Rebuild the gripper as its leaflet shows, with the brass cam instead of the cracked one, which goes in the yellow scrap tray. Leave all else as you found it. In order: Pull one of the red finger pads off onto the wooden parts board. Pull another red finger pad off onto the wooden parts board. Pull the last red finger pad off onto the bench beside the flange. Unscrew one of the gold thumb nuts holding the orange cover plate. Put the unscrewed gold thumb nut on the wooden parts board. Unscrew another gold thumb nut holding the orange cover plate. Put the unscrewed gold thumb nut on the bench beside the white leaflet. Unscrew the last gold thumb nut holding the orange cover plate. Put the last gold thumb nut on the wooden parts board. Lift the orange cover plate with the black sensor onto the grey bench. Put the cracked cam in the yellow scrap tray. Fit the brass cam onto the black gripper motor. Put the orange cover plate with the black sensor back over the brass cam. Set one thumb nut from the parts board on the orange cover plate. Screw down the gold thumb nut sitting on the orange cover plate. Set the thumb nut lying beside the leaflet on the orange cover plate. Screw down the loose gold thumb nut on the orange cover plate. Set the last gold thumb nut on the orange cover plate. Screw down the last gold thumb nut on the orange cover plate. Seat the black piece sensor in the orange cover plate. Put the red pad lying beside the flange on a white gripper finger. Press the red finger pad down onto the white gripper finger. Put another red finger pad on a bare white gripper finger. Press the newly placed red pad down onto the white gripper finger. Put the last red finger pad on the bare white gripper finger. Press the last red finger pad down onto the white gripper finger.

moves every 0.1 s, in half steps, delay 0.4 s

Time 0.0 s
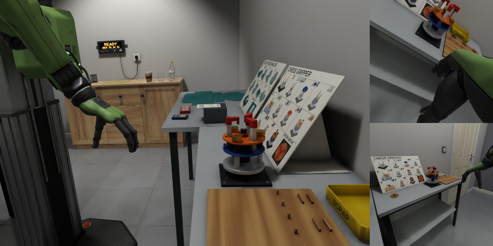C516 R448564418500600500598500480096t515488623i521606624m504606625r487607622e406454387

hold
Rm500498500
Ri498500500m500481499r500489501
Ri496500500m500456485r500458494
Ri495500500m502444462r502436467
Rm502458456r503448447
Ri498500500m502481468r502476456
Rr501496478
Rm500499493r500499493
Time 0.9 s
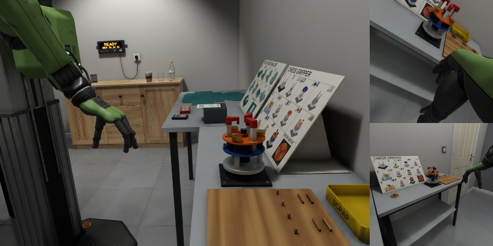C516 R448564418500600500598500480086t515488623i518605624m504574618r487579621e406454387

Rm500500495r500500495
R500494500r500501496e500494500
R500482500e500482500
R500464500e498466498
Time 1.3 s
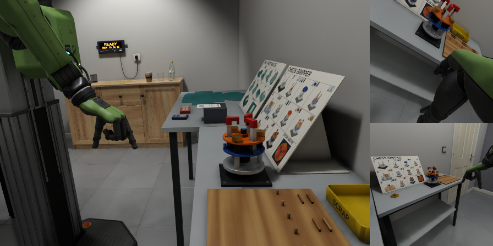C516 R448564418500600500598500480071t515488623i516605624m506543579r490540571e406454387

R500450500e492456497
R500442500e488454495
R498444500e488454495
R498452500e496456498
